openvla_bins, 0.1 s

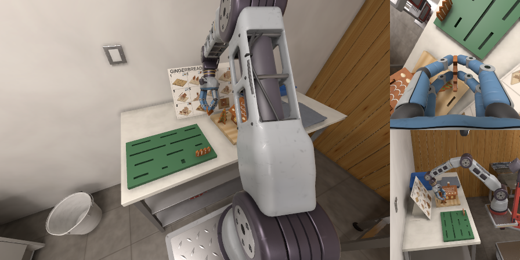R 76 -120 690, 2 97 24, -85 -11 51, 3, tips 19 -8 147, 18 10 147, -18 10 147, -18 -9 146. Base. Camera 531, 0 -72 -69

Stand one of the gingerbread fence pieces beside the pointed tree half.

137 122 136 127 141 137 0 128 128 128 128 128 128 128 128 128 128 128 128 128 128 128
